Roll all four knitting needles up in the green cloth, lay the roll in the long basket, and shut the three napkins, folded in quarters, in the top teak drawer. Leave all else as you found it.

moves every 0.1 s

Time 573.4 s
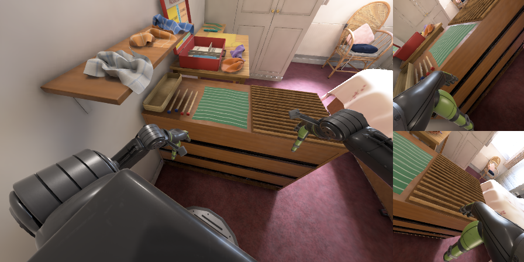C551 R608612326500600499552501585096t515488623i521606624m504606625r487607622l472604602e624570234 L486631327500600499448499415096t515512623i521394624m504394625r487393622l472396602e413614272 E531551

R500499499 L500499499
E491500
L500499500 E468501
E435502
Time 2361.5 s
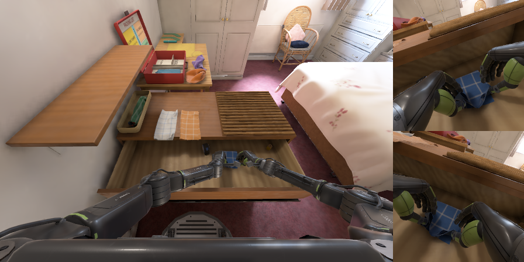C551 R565690343463592509500490600018t515531624i521563625m504563625r487563622l472564609e609600263 L543690343537592509500510401017t515470624i521437625m504437625r488437622l472435609e465613281 E500550

R499498497t500496500i500504500m500505500r500505500l500506500 L499498497t500504500i500495500m500495500r500495500l501495500
R499498496t500497500l500504500 L499497497
R499497496t500495500i500504500m500504500r500505500l500505500 L500497496t500504500i500496500m500496500r500495500l500495500
R500496497r500503500 L499497496m500497500
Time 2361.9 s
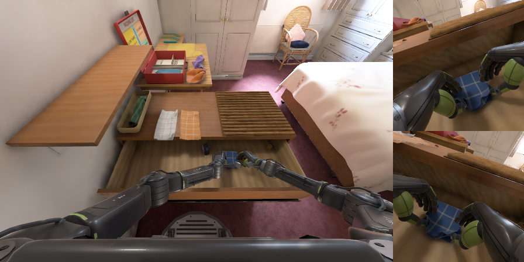C551 R564690342463592509500490600027t515526624i521568625m504568625r487569622l472570609e610601262 L543690342538592509500510401026t515474624i521432625m504432625r488432622l473430609e464614281 E500550

R500497497t500495500i500505500m500504500r500504500l500504500 L499497497t500505500i500496500m500496500r500496500l499496500
R500497497t500497500i500503500 L499497497r500497500
Ll500498500
R499498498
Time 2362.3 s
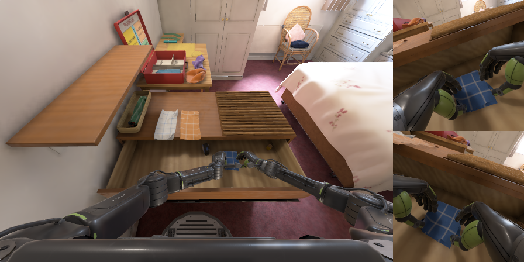C551 R565689341463592509500490600033t515523624i521571625m504571625r487572622l472573609e611600261 L543689341538592509500510401033t515477624i521429625m504429625r488428622l472427609e462614281 E500550

L500499499
hold
hold
hold
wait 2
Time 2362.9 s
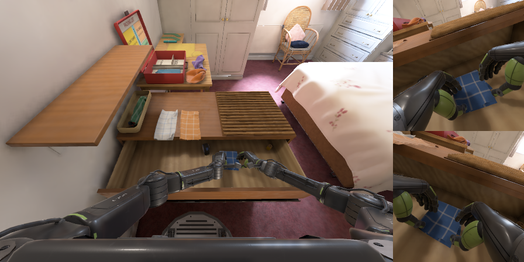C551 R565689341463592509500490600034t515523624i521571625m504571625r487572622l472573609e611600260 L543689341537592509500510401034t515478624i521429625m504429625r488428622l473426609e462614281 E500550

hold
hold
R499495499501500500500t500499500i500501500m500501500r500501500l500502500 L499495498501500500500t500501500i500499500m500499500r500499500l500499500
R499491498t500498500i500502500m500502500r500502500 L499491497t500502500i500498500m500498500r500498500l500498500
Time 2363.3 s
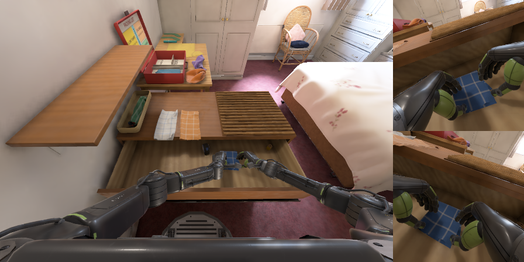C551 R565688341463592509500490599035t515522624i521572625m504572625r487572622l472574609e611600260 L543688340537592510500511401035t515478624i521428625m504428625r488428622l473426609e462615281 E500550

R500489497501500500500t500498500i500502500l500502500 L499489497502500500500e493499504
R499487497502500500500t500497500i500502500m500502500r500502500l500502500 L499487497t500502500i500498500m500498500r500498500l500498500
R499486497502500500500t500498500e507494495 L499486498502500500500
R499485497502500500500t500498500i500502500m500502500r500502500l500502500e507493495 L499485498502500500500t501502500i500498500m500498500r500498500l500498500
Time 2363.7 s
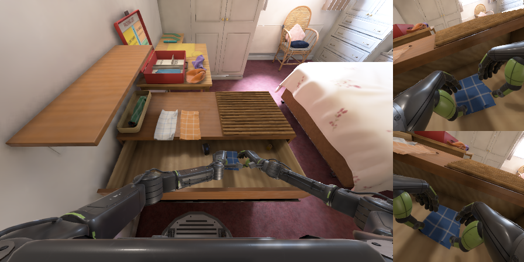C551 R565683340463592512500487599040t515519624i521574625m504574625r487575622l472577609e614598257 L543683340537592512500514401039t514480624i521426625m504426625r487425622l473423609e458615282 E500550

R499484498503500500500e506496492 L499484498503500500500
R498483498504500500500t500498500i500502500m500502500r500502500l500502500e505498488 L499483498504500500500t500502500i500498500m500498500r500498500l500498500
R498481498506500500500e504501485 L498481498506500500500t500502500
R497479498508500500500t500498500i500502500m500502500r500502500l501502500 L498479498507500499500t500502500i500498500m500498500r500498500l500498500
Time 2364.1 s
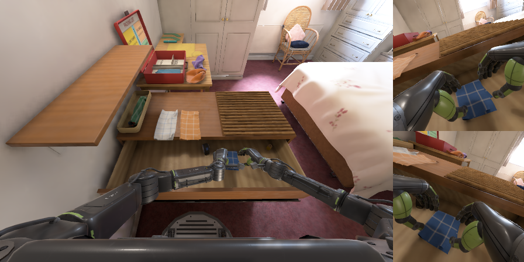C551 R564675340463591519500480598044t515518624i521576625m504576625r487577622l472579609e616597253 L542675339537591519500521402043t515482624i521424625m504424626r487423622l473421609e454615283 E500550

R497479498508500500500 L497479498508500500500t500502500
R497479498508500500500t500498500i500502500m500502500r500502500l500502500 L497479498508500500500t500502500i500498500m500498500r500498500l500498500
R496480498508499500500 L497480498508500500500
R496482498508499501500t501498500i500502500m501502500r500502500l500502500 L497483498508500500500t500502500i500498500m500498500r500498500l499498500
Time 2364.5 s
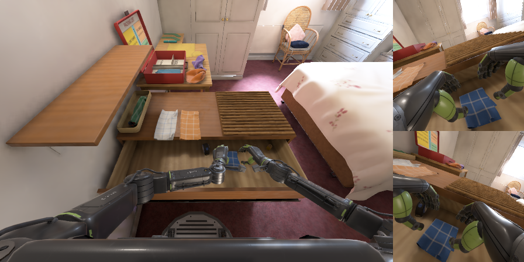C550 R566664341463588530500468595048t514516624i521578625m504578625r487579622l472581609e619597245 L544664341538588529499532405047t515484624i521422625m504422626r487421622l473419609e453613285 E500550

R497485499507500501500 L498485498506500500500e495499502
R498489499505500500500 L498489499504500500500e497498503
R498493499t500499500 L498493500503500499500e498498501
hold
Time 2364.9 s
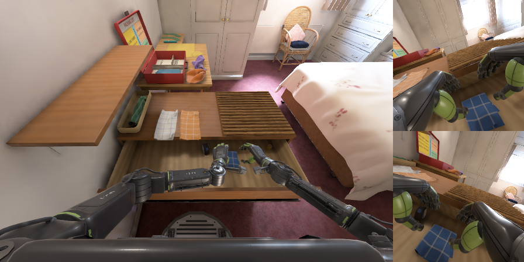C550 R566661341463586535501463593050t515515624i521579625m504580625r487580622l473582609e618599241 L544661341538586535499538407050t515485624i521421625m504421626r487420622l472418609e451613286 E500550

L500499499500500500500
hold
hold
R496495500501500500500 L495496500501500500500t500501500
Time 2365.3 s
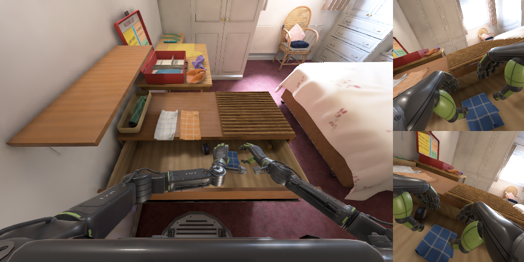C550 R566661341463586535501463593050t515514624i521579625m504580625r487580622l473582609e618599241 L544661340538586534499538407050t515485624i521421625m504421626r487420622l472418609e451613285 E500550

R491492501503500500500t500499500i500501500m500501500r500501500l500501500 L491493501503500500500i500499500m500499500r500499500l500499500
R488490501504500500500 L488491502504500500500t500501500
R487490501505501500500t500499500i500501500r500501500l500501500 L487490501505500500500t500501500i500499500r500499500
R486489502505500500500t500499500i500501500 L486488501505500500500
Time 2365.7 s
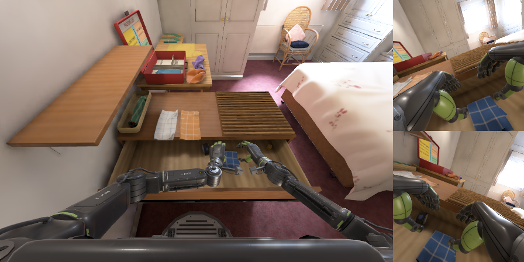C550 R562657342463584539501458591052t515514624i521580625m504580625r487581622l472583609e615603239 L540657341538584539499543410051t515486624i521420625m504420626r487419622l472417609e447613286 E500550

R485488502505500500500t500499500i500501500m500501500r500501500l500501500 L485488501505500500500t500501500i500499500m500499500r500499500l500499500
R484487503506500500500t500499500 L484488503505500500500
R482489502505500500500t500499500i500501500r500501500l500501500 L483490503505500500500t500502500i500499500m500499500r500499500
R482491502505500500500t500499500 L482491503505500500500t500501500r500499500e483497502
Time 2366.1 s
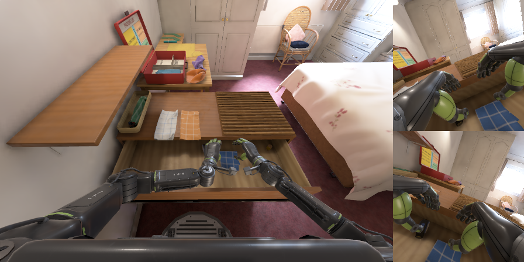C550 R554652343463580546501450587054t515513624i521581625m504581625r487582622l472584609e611607238 L532652343538580546499550413054t515488624i521419625m504419626r487418622l472416609e440613286 E500550

R482492502505500500500 L482492502505500499500e483497502
R481494502504500500500 L482494503505500499500
R480495503504500500500t500499500i500501500m500501500r500501500 L480495503504500500500t500501500i500499500m500499500l500499500
R478495504504500500500e484513502 L478496503504500500500
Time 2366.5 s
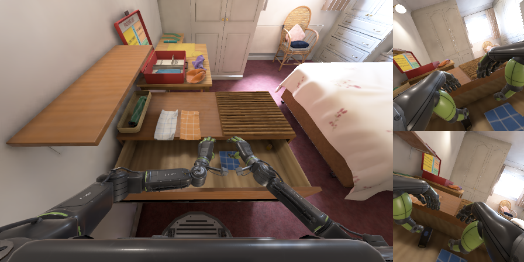C550 R546650345463577551501445584055t515512624i521582625m504582625r487582622l472584609e605613237 L524650345538577551499556417055t515488624i521418625m504418626r487418622l472415609e432612286 E500550

R476496504504500500500e482513503 L477496503504500500500
R474496504504500500500e480514502 L476496504504500500500
R474496503504500500500l500501500e478514502 L475496504504500500500r500499500
R473496503504500500500e477514502 L473497504504500500500
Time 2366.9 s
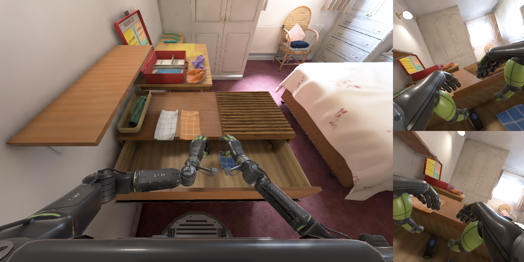C550 R535648347463574556501440580056t515511624i521582625m504582625r487583622l472585609e596619238 L514648347538574556499561420056t515489624i521418625m504418626r487417622l472415609e423610284 E500550

R473496504504500500500 L474497504503500500500
R473497505504500500500 L475497505503500500500
R474497505503500500500t500499500i500501500m500501500r500501500 L475497505503500500500t500501500i500499500m500499500r500499500l500499500e480492497
R476497504503500500500 L476498504503500500500e482491497
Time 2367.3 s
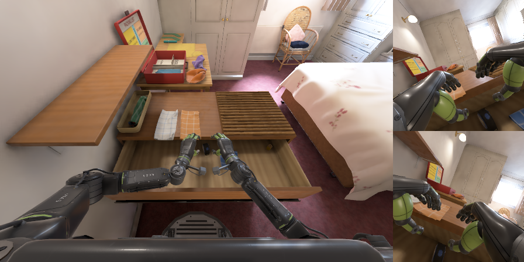C550 R525647349463572559501437577056t515511624i521582625m504582625r487583622l472585609e586624240 L504647349538572558499564423056t515489624i521418625m504418626r487417622l472415609e415607283 E500550

R477498504503500500500 L477498505503500500500e484493496
R480499504503500500500 L480498505503500500500e486495495
R482498504 L482499504503500500500e488495496
R484499505502500500500 L484499504
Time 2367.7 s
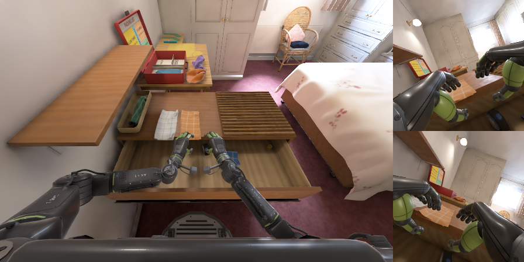C550 R516647352463569562501434575057t515511624i521583625m504583625r487583622l472585609e576627241 L494647352538569562499567426057t515489624i522417625m504417625r487416622l472414609e408605281 E500550

R485501505502500500500 L485501506502500500500
R485502505502500500500 L485502506502500499500
R486502506502500500500 L485503506502500499500
R487503506502500500500 L487503506
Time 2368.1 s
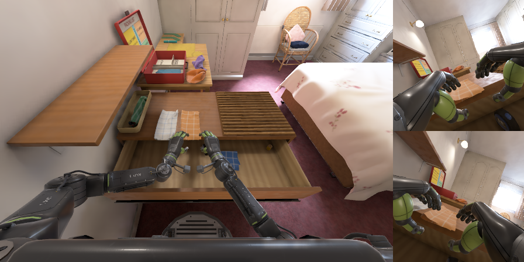C550 R509648355463568564501432573057t515511624i521583625m504583625r487583622l472585609e567629242 L488648355539567564499569428057t515489624i522417625m504417625r487416622l472414609e405604279 E500550

R488504506502500500500 L488504506501500500500
R489504505 L489504505502500500500
R491503504501500501500 L491504504
R493502503 L492503503501500500500
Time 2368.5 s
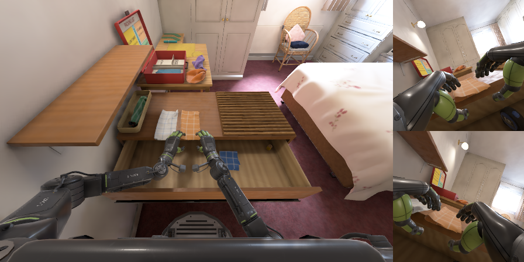C550 R505650357462566565501430572057t515511624i521583625m504583625r487583622l472585609e557630242 L484651357539565565499570429057t515489624i522417625m504417625r487416622l472414609e404603278 E500550

R494503502501499500500 L494502503
hold
L500499500
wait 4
L501499499
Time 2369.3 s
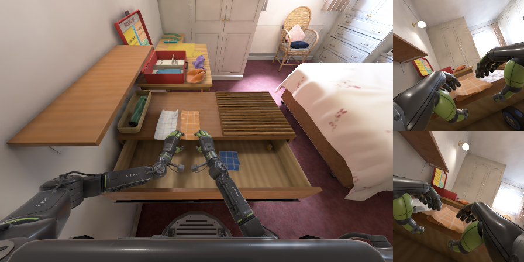C550 R504651358462566565500430571057t515511624i521583625m504583625r487583622l472585609e554630242 L482651358539565565499571429057t515489624i522417625m504417625r487416622l472414609e403603278 E500550

R502499500 L502499499
hold
hold
hold
R500499503501500500500t500499500i500501500m500501500r500501500l500501500 L501499503501500500500i499499500
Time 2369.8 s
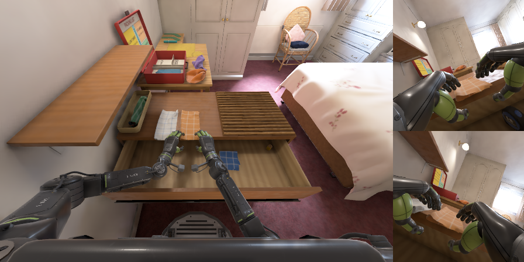C550 R504651358462566565500430571057t515511624i521583625m504583625r487583622l472585609e554630242 L483651358539565565500571429057t515489624i522417625m504417625r487416622l472414609e403603278 E500550

R501500507 L501500507502501500500t500501500m500499500r500499500
R502500511502500501500 L502500511502501500500i500499500e506499508
R502501512502500501500t500499500 L502501512502500500500l500499500
R501501511502500500500 L501500512
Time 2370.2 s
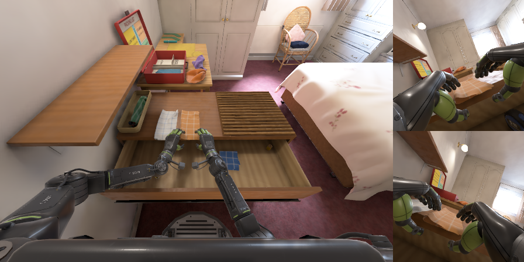C550 R504651362461564567501428570059t515510624i521584625m504584625r487584622l472586609e549629244 L483651362540564566499572431059t515490624i521416625m504416625r487416622l472414609e406603281 E500550

R501500511 L501500511501500500500
R501499510 L501499510l500501500
R501498510t500501500 L500499510
R501498510 L500498510
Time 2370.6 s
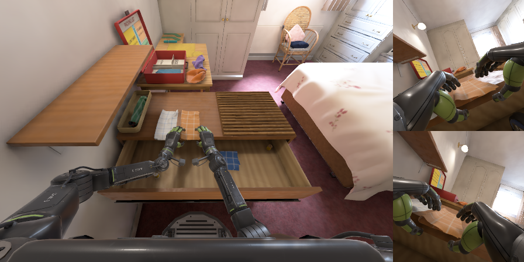C551 R501654366461563567500427569059t515510624i521584625m504584625r487584622l472586609e544631247 L480654365539563567500573432059t515490624i521416625m504416625r487415622l472414609e406605280 E500550

R500498509i500499500 L501497509r500501500
R500498507 L501498507
R501498504r500497500l500496500 L501498504t500499500i500501500r500504500l500503500
R501498501t500502500m500499500r500494500l500494500 L500498501t501497500i500502500m500501500r500503500
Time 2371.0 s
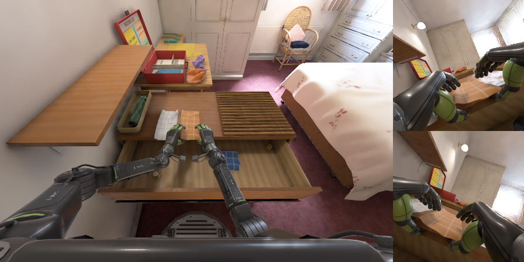C551 R501654369461563567500427569058t515510624i521583625m504584625r487584622l472585609e543630250 L480654369539563567500573432059t515490624i521416625m504416625r487417622l472415609e407605281 E500550

R501497499t500505500i500495500m500495500r500496500l500496500 L500497499t500495500i500505500m500505500r500504500l500504500
R501496498r500497500l500498500 L500496498t500495500i500506500r500504500l500504500
R501496497t500504500i500495500m500495500r500495500l500496500 L500496497t500496500i500505500m500505500r500505500l500504500
R501496497t500504500i500495500m500495500 L501496497t500496500i500505500m500505500r500504500l500504500
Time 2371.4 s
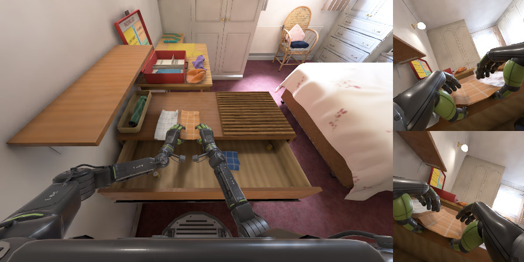C551 R501653369461563567500427569049t515515624i521578625m504579625r487578622l472580609e545630250 L480653368539563567500573432048t515485624i521423625m504421626r487422622l472420609e406605281 E500550

R500497497t500504500i500495500m500495500r500495500l500495500 L501497497t500496500i500504500m500505500r500505500l500504500
R500497497t500504500i500496500m500495500 L501497497t500496500i500504500m500505500l500504500
R501497497t500504500i500495500m500495500r500496500l500496500 L500497497t500496500i500504500m500505500r500504500l500504500
R501498497t500504500 L500497497t500496500i500504500r500503500l500503500
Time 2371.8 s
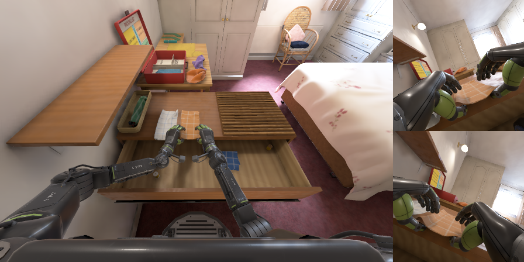C551 R501652368461563567500427569038t515520625i521572625m504572625r487572622l472574609e546631250 L480652367539563567500573432037t515480624i521428625m504428625r487428622l473425609e405605281 E500550

R500498497t500505500i500496500m500496500r500496500l501496500 L501498497t500496500i500504500m500504500r500504500l500504500
R500498497t500505500i500497500 L501498497t500496500i500503500m500503500
R501498497t500502500m500499500r500494500l500494500 L501498497t500498500i500500501m500501500r500505500l500506500
Rt500502500i500498500m500499500r500494500l500494500 Lt500498500i500501500m500501500r500505500l500506500
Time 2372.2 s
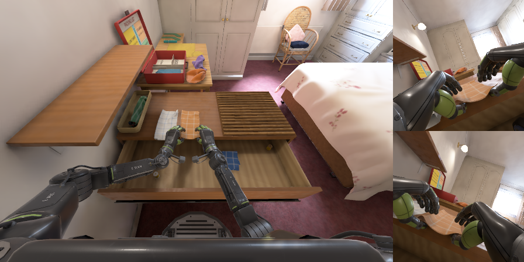C551 R501651367461563567500427569029t515525625i521568625m505568625r487567622l473569609e547631249 L480651366539563567500573432029t515476624i521431625m504432625r487432622l473430609e405605280 E500550

R500498498l500495500 Lr500505500
Rt500503500 L500499499t500498500m500502500l500503500
Ri500499500r500498500l500498500 Lt500497500i500503500m500503500r500498500l500498500
Rt500503500i500498500m500499500 Li500501500m500501500r500501500l500501500
Rt500503499 Li500502500m500501500r500498500l500497500
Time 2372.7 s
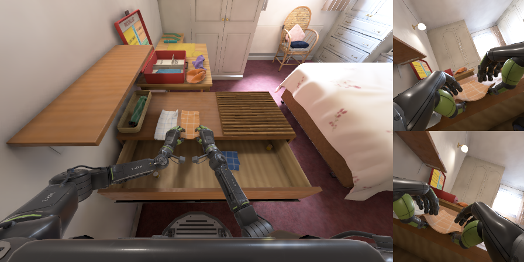C551 R501651366461563567500427569025t515527625i521566625m505568625r487562622l472564609e547631249 L480651366539563567500573432024t515473624i521434625m504434625r487436622l473434609e405605280 E500550

Rt500501500i500499500m499498500r500504500l500504500 Ll500498500
Ri500501500
Ri500501500m500499500
hold
Rt500503500i500498500r500494500l500495500 Lt500497500m500501500r500505500l500506500
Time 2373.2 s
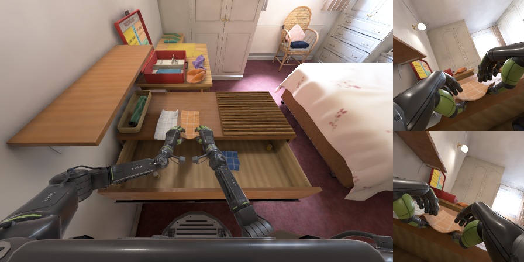C551 R501651366461563567500427569022t515529625i521565625m504566625r487566622l472567609e547631249 L480651366539563567500573432023t515472624i521435625m504435625r487434622l473432609e405605280 E500550

Rt500507498i500496499m500499499 Lt500494498i500502499m500502499
R501500499t500502500i500499500m500499500 Lt500498500i500501500m500501500r500505500
Rt499499500m500498500r500503500l500503500 Lt500496499i500502500m500502500
Rt500498500i500501500m500501500r501500500l500499500 L501499499m500501500
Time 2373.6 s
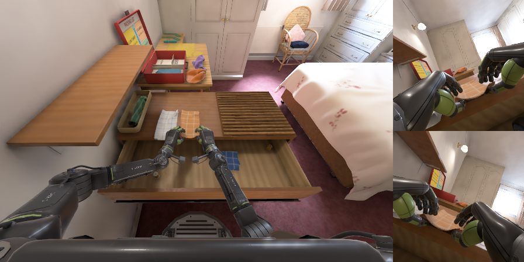C551 R501651366461563567500427569018t515532624i521564625m504564625r487562622l472564609e547631249 L480651366539563567500573432017t516469624i521437625m504437625r487440622l473438609e405605280 E500550

R500499499t500505499i500497499m500499500r500498500l500498500 Lt500496499i500502500m500501500l500501500
L501499498t500498500i500501500r500501500
R500500498m500499500 Lt500498500m500501500l500501500
Rt500500501i500498501m500496500l500499500 L500500498t500498500r500501500l500501500
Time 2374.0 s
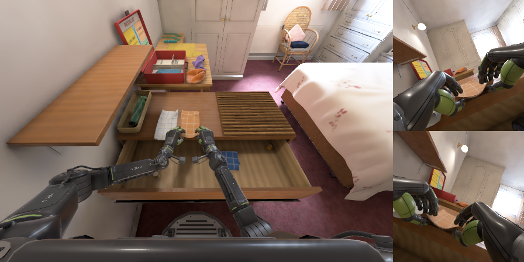C551 R501652366461563567500427569011t515536623i521561624m504564625r487559622l472561609e547631248 L480651366539563567500573432014t516467624i521438625m504438625r487441622l473439609e405605280 E500550

R501500498m500496500 Li500501500m500501500r500501500l500502500
R501499498t500501501i500497501m500496501r500498500l500497500 L500500498m500501500r500501500
R501500498i500496500m500496500 L501500498t500499500i500501500m500501500r500501500
Rt500503499i500497499m500499499r500496500l501496500 L501500498i500501500m500501500r500501500
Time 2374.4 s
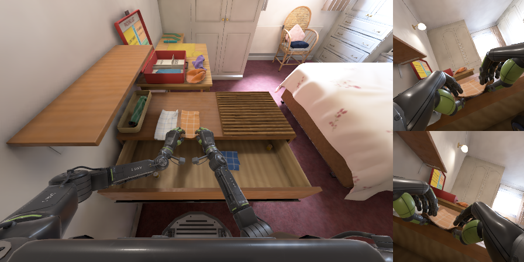C551 R501652366461563567500427569006t515537624i521557626m504558625r487557622l472558609e546631248 L480652365539563567500573432011t516465624i521439625m504439625r487443622l473441609e405605280 E500550

Rt500501500i500498500m500497500r500499500l501499500 Lt500499500m500501500r500501500l500501500
R500499499l500501500 Lt500499500i500501500m500501500r500501500
Rt500503500i500496500m500496500r500494500l500494500 Lt500499500i500501500m500501500r500501500
Rt500505500i500494500m500495500r500494500l500495500 Lt500499500i500501500m500501500r500501500l500501500
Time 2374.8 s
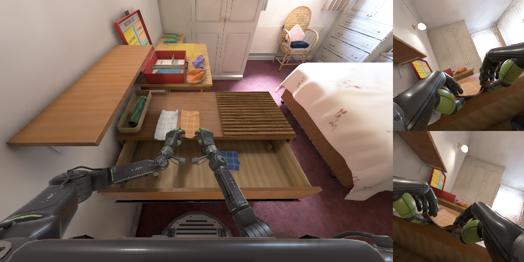C551 R501652365461563567500427569001t515539624i521554626m504555625r487553622l472555610e546631247 L480652365539563567500573432009t516464624i521440625m504440625r487444622l473442609e405605279 E500550

R501499499i500494500m500495500r500494499l500494500 L501499499t499499500i500501500m500501500r500501500
Rt500506500i500493498m500495500r501496499l500496500 Lt499499500i500501500m500501500r500501500
R501499499t500507499m500494499 Lt500498500i500501500m500501500r500501500l499501500
Rt500507498m500497499r500498500 L500499499i500501500m500501500r500501500
Rt500511497i499493498m500496498 Li500501500m500502500r500501500l500502500
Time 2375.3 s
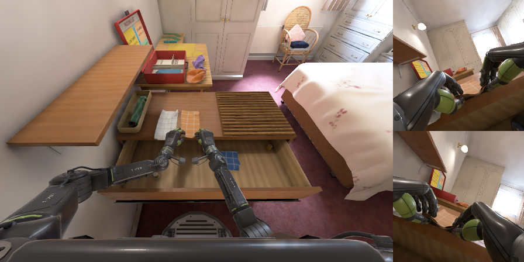C551 R501652365461563567500427569000t515538626i522552626m504552627r488548621l472550610e546631247 L480652365539563567500573432006t515462624i521441625m504441625r487445622l472443609e405605280 E500550

Lt500499500i500501500r500502500
Rt500509497m500497498 Lt500498500i500502500
Lm500501500l500501500
Rt500510497 Lm500502500r500501500l500501500
Lt500497499i500501499r500501500l500502500
